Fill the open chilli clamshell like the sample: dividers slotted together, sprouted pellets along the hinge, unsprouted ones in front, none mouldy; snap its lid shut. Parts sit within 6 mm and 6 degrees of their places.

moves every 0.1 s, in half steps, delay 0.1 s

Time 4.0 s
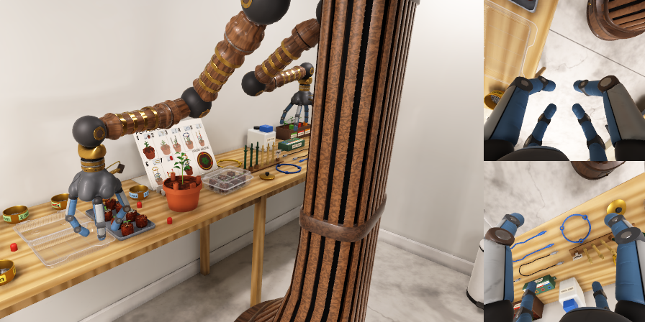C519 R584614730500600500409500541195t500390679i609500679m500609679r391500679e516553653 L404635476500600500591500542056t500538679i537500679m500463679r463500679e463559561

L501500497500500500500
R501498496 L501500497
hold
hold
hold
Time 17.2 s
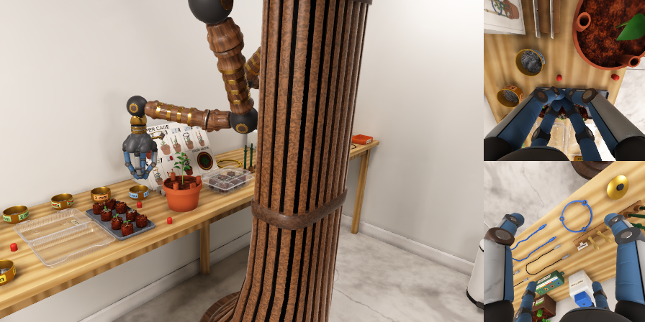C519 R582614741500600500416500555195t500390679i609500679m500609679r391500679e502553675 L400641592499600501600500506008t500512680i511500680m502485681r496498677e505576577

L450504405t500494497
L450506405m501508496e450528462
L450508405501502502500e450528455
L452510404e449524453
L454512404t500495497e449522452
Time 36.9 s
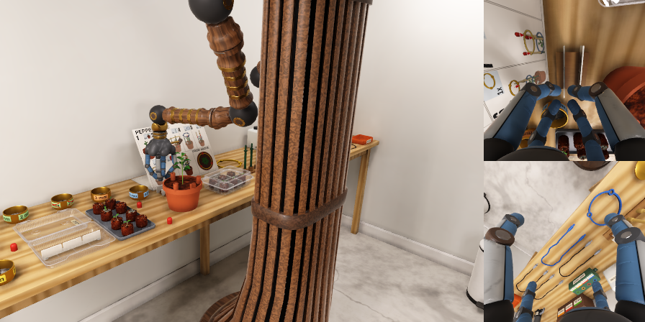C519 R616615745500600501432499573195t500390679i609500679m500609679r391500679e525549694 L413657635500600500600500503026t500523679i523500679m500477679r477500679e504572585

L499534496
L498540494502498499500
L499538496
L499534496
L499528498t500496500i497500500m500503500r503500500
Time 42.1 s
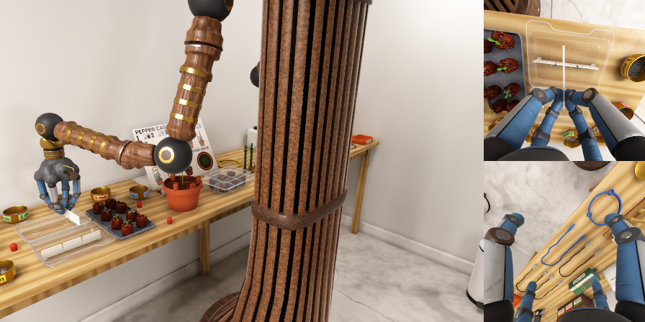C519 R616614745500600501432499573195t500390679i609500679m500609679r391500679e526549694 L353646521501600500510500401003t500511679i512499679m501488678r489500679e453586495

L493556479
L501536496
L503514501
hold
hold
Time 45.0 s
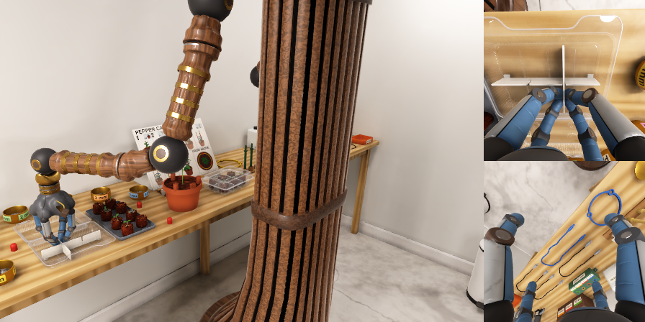C519 R616614745500600501432499573195t500390679i609500679m500609679r391500679e526549694 L350670515500600500501500400006t500512680i513499680m501486679r488500680e451585493

Lt500502499i501501499m499498499r498500499
Lt500502499i502501499m499498499r498500499
Lt500505500i504501500m499495500r495500500
Lt500505500i504501500
Lt500503500i502501500m499498501r497500501
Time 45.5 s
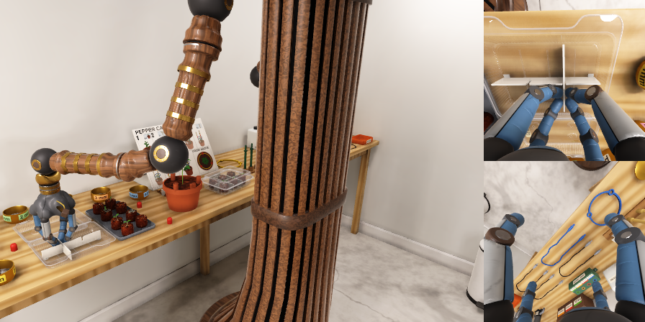C519 R616614745500600501432499573195t500390679i609500679m500609679r391500679e526549694 L351670515500600500501500400014t500517679i517499679m501483678r484501678e452585493

Lm500501500
Lt500499500m500501500
Lm500501500
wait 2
L501474497
L505448503500498500500t500503500i502500500m500497500r498499500
L520436523499490498500t500506500i505500500m500495500r495499500e517510520
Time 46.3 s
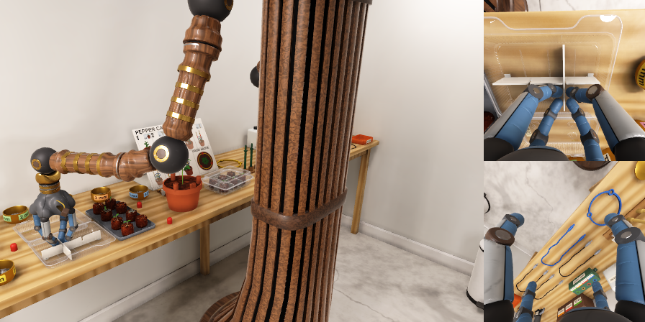C519 R616614745500600501432499573195t500390679i609500679m500609679r391500679e526549694 L351668515500600500501500400016t500517679i518500679m500482679r482501679e452585493

L539438548499480498500m500495500
L556454570497470497500
L564474580497466497500e549526593
L556486570497470497500e545522595
L543490555497476497500e529510558
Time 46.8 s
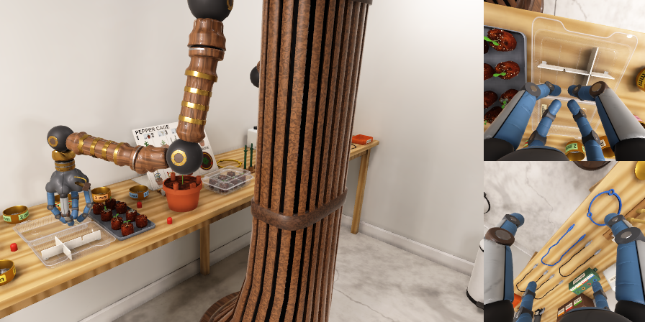C519 R616614745500600501432499573195t500390679i609500679m500609679r391500679e526549694 L361655529501600499521499402027t500523679i523500679m500477679r477500679e463590508

L538492546497480497500e516502510
L541492548497478497500e509500482
L550492564497472497500e510500486
L557490585499466496500e510502505
L556490595497462497500e506504523
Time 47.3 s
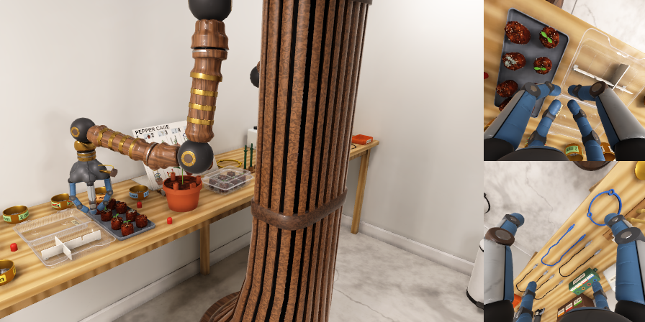C519 R616614745500600501432499573195t500390679i609500679m500609679r391500679e526549694 L373652545502600496544496410027t500523679i523500679m500477679r477500679e468591511

L552490601497462497500
L546494603497464497500
L541496600497462497500
L539498601497462499500
L539498601497464499500
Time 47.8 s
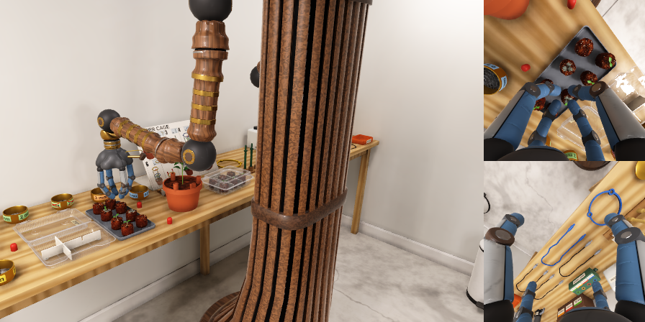C519 R616615745500600500432499573195t500390679i609500679m500609679r391500679e526549694 L386650573506600494573492432027t500523679i523500679m500477679r477500679e470592520

L537500601496464499500
L537502601496464499500
L543504600496464499500
L547506594496462501500
L552510590496462501500e516490562
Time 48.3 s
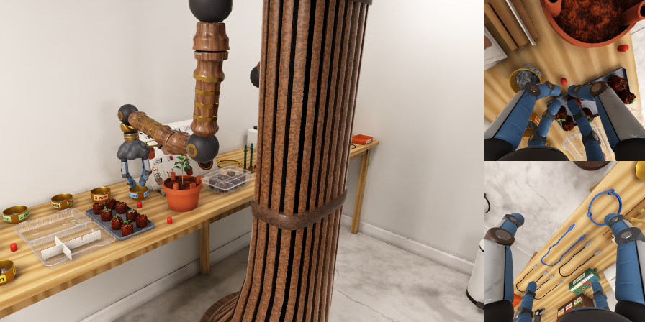C519 R616615745500600501432499573195t500390679i609500679m500609679r391500679e525549694 L397651601509599492592489462027t500523679i523500679m500477679r477500679e471592539

L558514586496464501500
L565518584494464502500
L561520571494466502500
L549516554498474501500
L534510533500484500500
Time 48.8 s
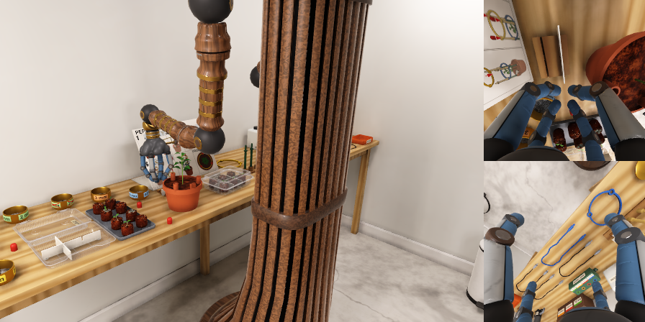C519 R616615745500600501432499573195t500390679i609500679m500609679r391500679e525549694 L414656625510599489599489496027t500523679i523500679m500477679r477500679e475589554

L514504512500492500500
L504500501
hold
hold
L504516492504502501500
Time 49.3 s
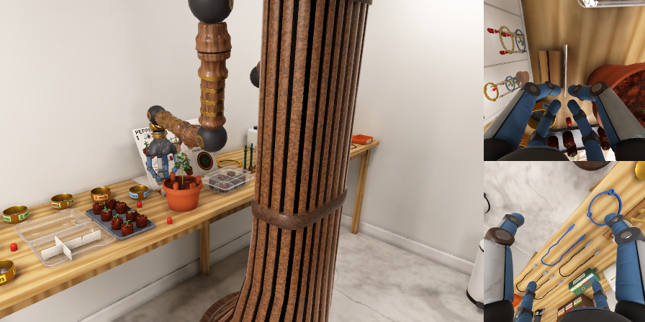C519 R616614745500600501432499573195t500390679i609500679m500609679r391500679e525549694 L418657629511599489599490504027t500523679i523500679m500477679r477500679e477588556

L509534489506502504500
L508540487506502504500
L507538489505502503500
L504536492
L501530497t500497500i497500500m500503500r504500500
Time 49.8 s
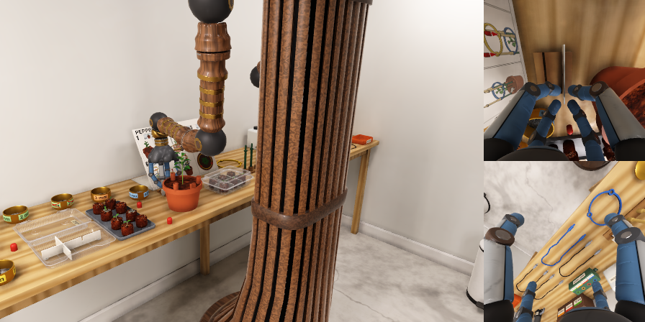C519 R616614745500600501432499573195t500390679i609500679m500609679r391500679e525549694 L420665628508599492600492502027t500523679i523500679m500477679r477500679e476590549

L499516498t500495500i495500500m500505500r506500500
L499506498t500495500i495500500r506500499
Lt500495500i495500500m500505500r507500499
Lt500495500i495500500m500505500r506500500
Lt500495500i494500500m500505500r505500500
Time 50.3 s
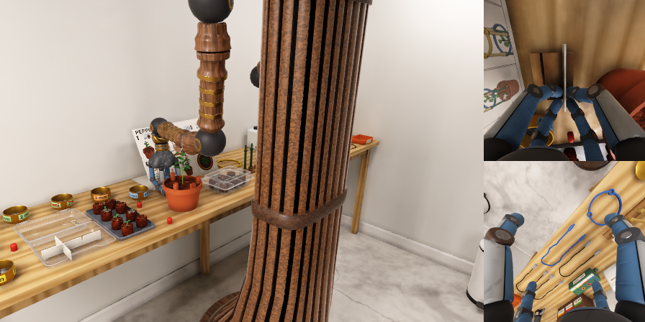C519 R616615745500600500432499573195t500390679i609500679m500609679r391500679e525549694 L420670628508599493600492502016t500518679i518500679m500482679r483500679e476590549

L501500497t500495500i494500500m500506500r506500500
Lt500495499i499500499m500504499r501500499
Lt500495497i492500495m499508495r509500495
Lt500491494i484501490m499515490r516500490
Lt500487491i478501486m499521486r522500486
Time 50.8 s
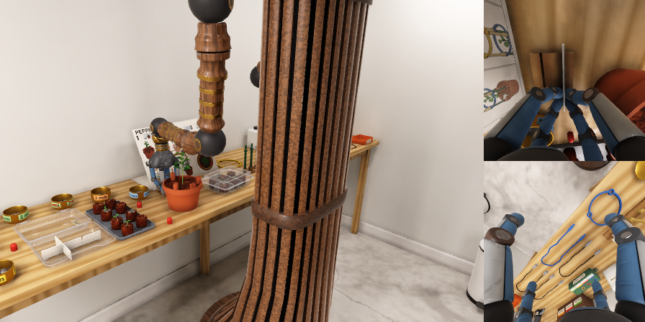C519 R616615745500600501432499573195t500390679i609500679m500609679r391500679e525549694 L420670628508599493600492502006t500512679i514499679m501486679r487500679e476590549

Li480502488m499519488
Li481502488r520499487
L501494497
L499476498m498518489r519498488
L497452499
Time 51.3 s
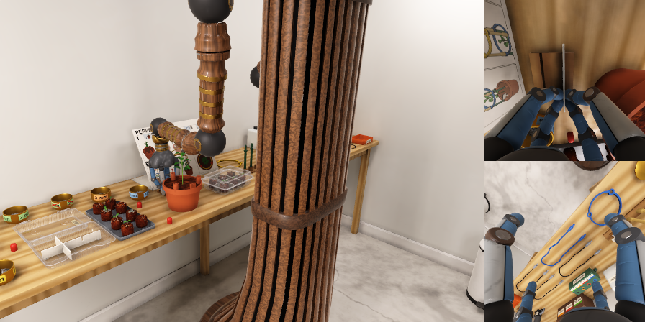C519 R616615745500600501432499573195t500390679i609500679m500609679r391500679e525549694 L420670628508599493600492502004t500511678i512499678m501488678r489501678e476590549

L496426499
L491408497500502500500i482503489
L479408480500512500500e502496514
L465418457500522500500e497498505
L456434441501530497500
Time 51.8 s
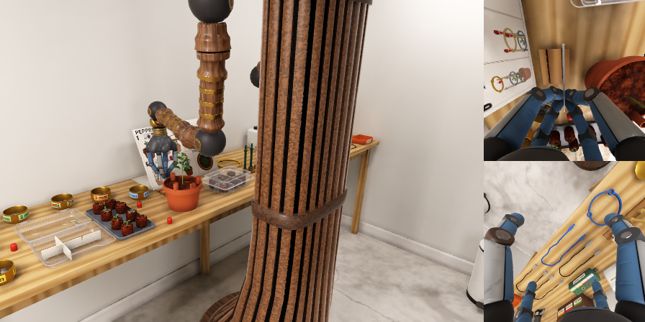C519 R616615745500600500432499573195t500390679i609500679m500609679r391500679e525549694 L417650626507600493600493498004t500511678i512499678m501488678r489501678e476590549

L453450433501532497500
L464468447499524498500
L481484466500514500500i482504488r519497487
L487490481500510500500
L487488481500510500500
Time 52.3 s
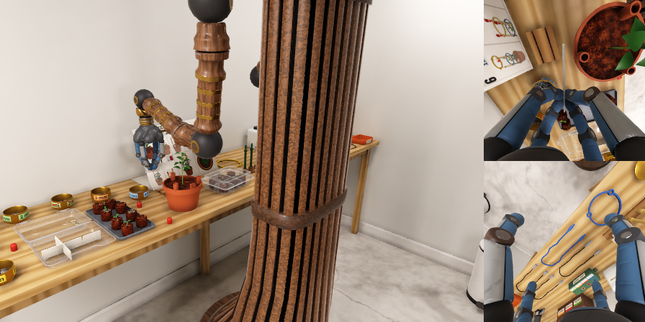C519 R616614745500600501432499573195t500390679i609500679m500609679r391500679e525549694 L407638613507600493597492476004t500511678i512499678m501488678r489501678e473591544

L486488482500510500500e511498520
L487490479500508500500e523496532
L489488480500508500500i482505489m497517489r519497488e533492542
L488490475498510501500e533490544
L476488453500520500500e529490539
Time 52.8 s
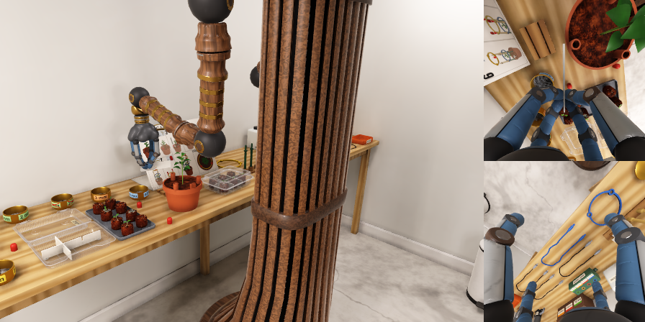C519 R616614745500600501432499573195t500390679i609500679m500609679r391500679e525549694 L404635609506600494594492467003t500511678i512499678m501488678r489500678e477590549

L461484426500530500500e523492531
L455488414502536499500e507498508
L454498410502536499500e491504484
L453504408502536499500e478510459
L456508409503536501500e471512444
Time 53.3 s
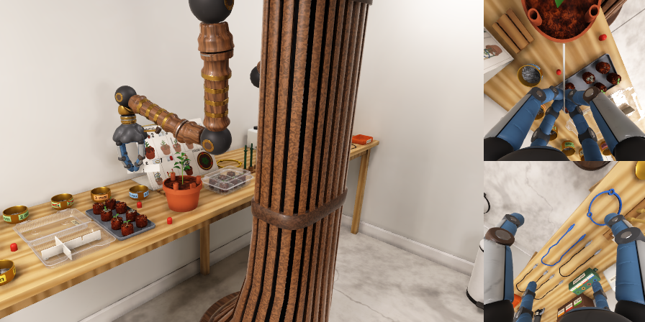C519 R616615745500600501432499573195t500390679i609500679m500609679r391500679e525549694 L393632591505600494581492442003t500511678i512499678m501488677r489501678e480590551

L458510411503536501500e479508456
L461514412502534499500i482506489m496517490r519496488e484506463
L461516412502534499500
L458516411503536501500
L458514411503536501500
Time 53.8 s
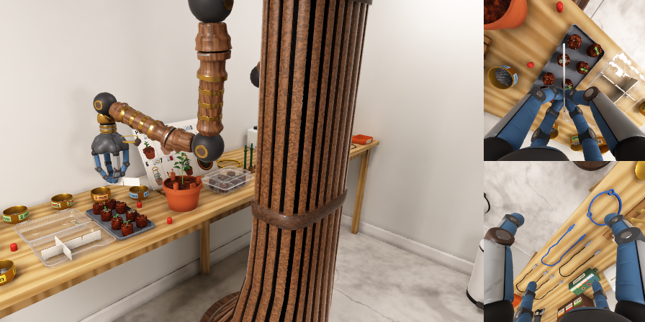C519 R616615745500600500432499573195t500390679i609500679m500609679r391500679e526549694 L381636567504600495557494418003t500511678i512499678m501488678r489500678e474592538

L458514411503536501500
L458516411503536501500
L458518411505534503500
L460526414505534503500
L461538420504536501500i482507489r519495488
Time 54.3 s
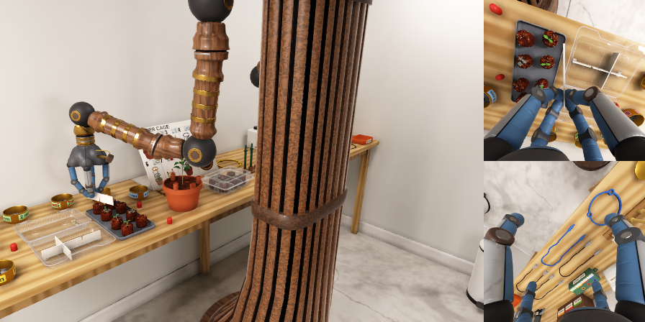C519 R616614745500600500432499573195t500390679i609500679m500609679r391500679e526549694 L369640543502600498526497404003t500511678i512500678m501488678r489500678e468592527

L468556433503532501500e484496463
L476568447503524503500
L489564474
L497548490501504502500
L501526502
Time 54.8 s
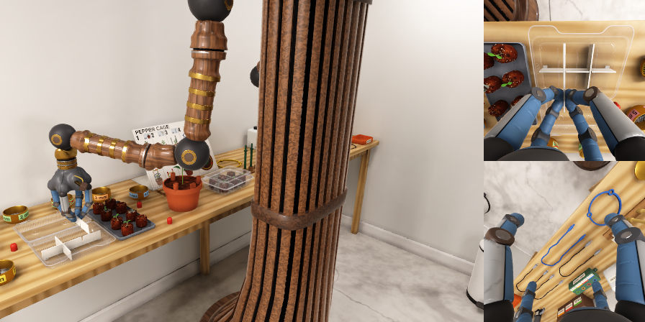C519 R616614745500600501432499573195t500390679i609500679m500609679r391500679e526549694 L361655527501600501502501400003t500511678i512500678m501488678r489500678e465592518

hold
hold
Lt500487492i482508489m495517490
L501502497
L503512495500498500500
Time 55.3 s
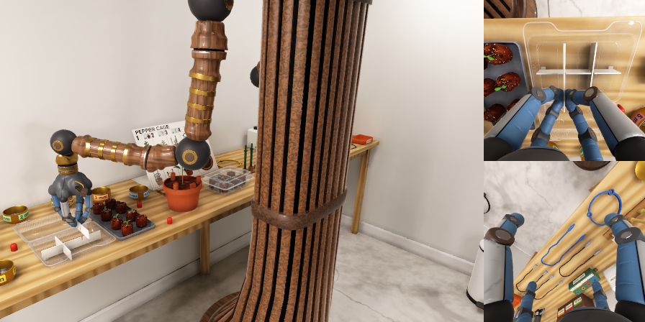C519 R616614745500600501432499573195t500390679i609500679m500609679r391500679e526549694 L361659528500600501501501400003t500511678i512500678m501488678r489500678e465592519

L504524494
L505528496
L503528497
L501528497
L501526497
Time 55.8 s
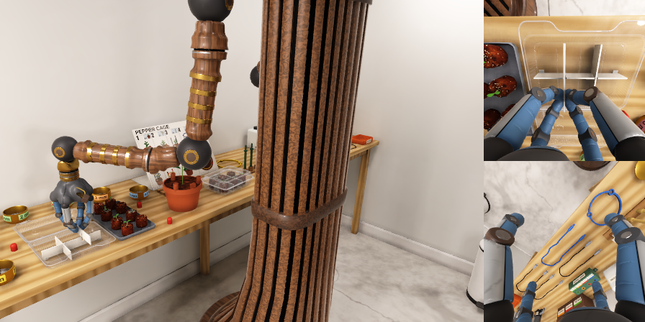C519 R616614745500600501432499573195t500390679i609500679m500609679r391500679e526549694 L362665527500600501502501400003t500511678i512500678m501488678r489500678e466592520

L499526498
L499522498
L501514497
hold
Li482509489m494516490r519494488
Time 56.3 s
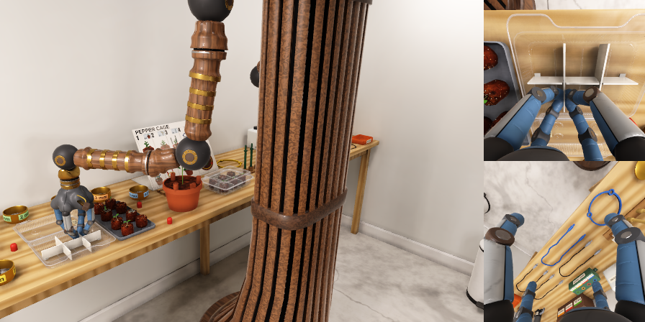C519 R616614745500600501432499573195t500390679i609500679m500609679r391500679e526549694 L362671527500600500502500400003t500511678i512500678m501488678r489500678e465592519

hold
Lt500490494i487507492m496513492r515496491
Lt500497498i495502497m498504497r505498497
Lt500501500i501500500m500499500r499500500
Lt500501500i501500500m500499500r499500500
Lt500502500i502501500m500499500r498500500
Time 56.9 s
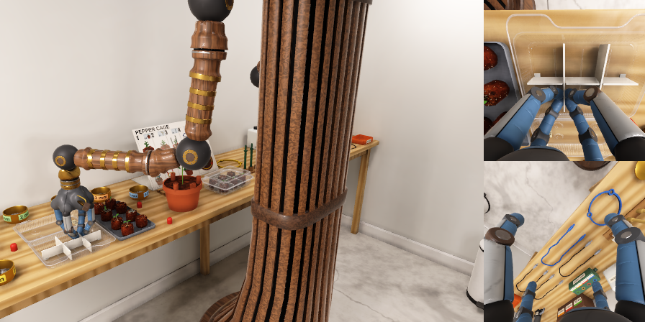C519 R616614745500600501432499573195t500390679i609500679m500609679r391500679e526549694 L362671527500600500502500400007t500513678i514499678m501487678r487501679e465592519

Lt500502500i502501500m499498500r498499500
Lt500502499i502501499r498499499
Lm499498499
Lm500499500
hold
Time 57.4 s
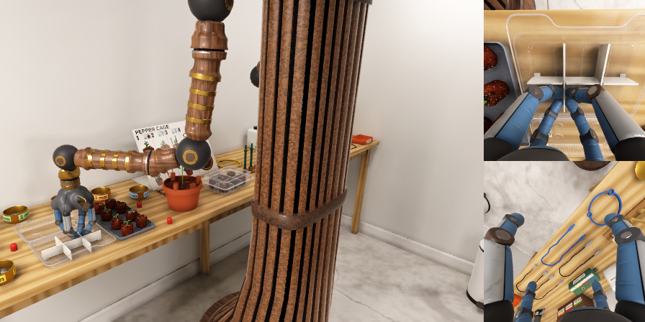C519 R616614745500600501432499573195t500390679i609500679m500609679r391500679e526549694 L362671527500600500502500400012t500516678i516500678m501484678r485500678e465592519

Lt500500501i500500501r499500501
Lt500501501i501500501m500499500r498500501
hold
L501496497
L501478497t500501500m499499500r499500500
L504456501t500504500i504500500m499496501r496500500
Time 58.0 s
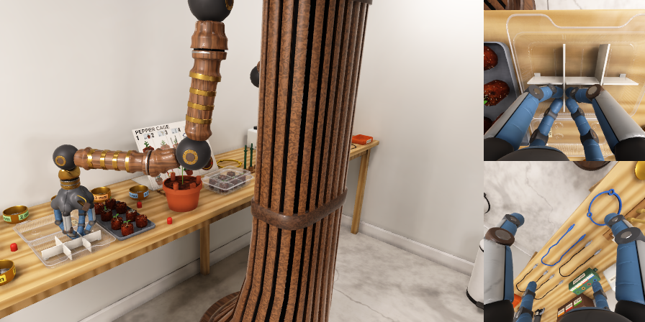C519 R616614745500600501432499573195t500390679i609500679m500609679r391500679e526549694 L362671527500600500502500400014t500517678i517500678m501483678r483500679e465592519

L518436509500498500500t500509500i509500500m500491501r491500500
L533430519t500514501i514500501m500486501r486500501e531504570
L552454529498496501500t500514500i515500500m500486500r486500500e544500597
L564482536t500509500i510500500m500490500r490500500e556492608
L574498541499496498500e563484610
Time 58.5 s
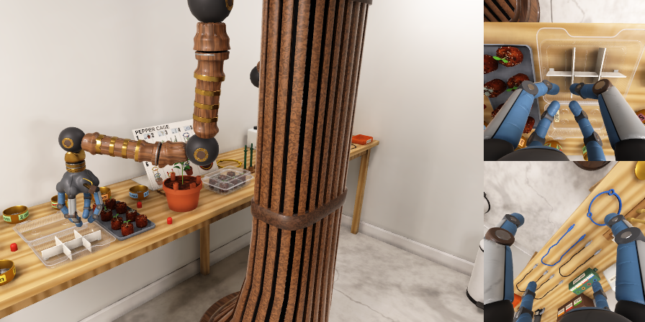C519 R616614745500600501432499573195t500390679i609500679m500609679r391500679e526549694 L368656531499600501504501400040t500531679i529500679m500471679r471500679e473592535

L582500545499494498500e569476608
L589502549497494499500e576468599
L591502548497496499500e580464585
L591502548499496498500e580460573
L589502549499494498500e577458563
